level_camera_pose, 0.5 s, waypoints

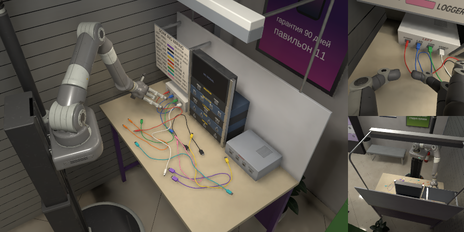R -149 1242 1510, 51 72 46, 70 -4 -71, 24, tips 0 -25 158, 30 120 161, 0 22 160, -30 125 157. Camera 1338, 0 69 73, 100 0 0
R463811627551572546570496429024t500500500i500500500m500500500r500500500

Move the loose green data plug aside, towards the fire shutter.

R451814598520595522591490460024t500500501i500504496
